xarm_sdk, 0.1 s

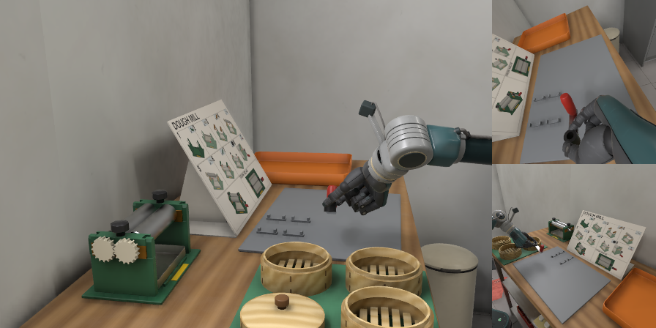R 255 -440 112, 68 -42 -60, -70 -61 -37, 6, tips 16 32 124, 17 63 125, 7 43 64, -9 41 57, -21 41 52. Base. Camera 682 420 429, -27 -93 -24, -96 29 -3
arm.set_servo_cartesian([255.1, -439.5, 112.1, -148.3, -44.9, -72.8])
arm.set_gripper_position(55)
arm.move_thumb(15.5, 31.9, 123.7)
arm.move_index(16.6, 62.8, 125.5)
arm.move_middle(6.5, 43.3, 63.8)
arm.move_ring(-9.4, 40.6, 57.1)
arm.move_little(-21.4, 40.6, 51.8)
base.move(0.0, 0.0, 0.0)

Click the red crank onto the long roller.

arm.set_servo_cartesian([271.4, -447.7, 126.9, -139.9, -38.5, -80.4])
arm.set_gripper_position(0)
arm.move_thumb(19.2, 57.9, 113.3)
arm.move_index(20.3, 35.1, 113.3)
arm.move_middle(6.5, 44.3, 62.5)
arm.move_ring(-10.5, 41.5, 56.4)
arm.move_little(-21.2, 40.7, 51.6)
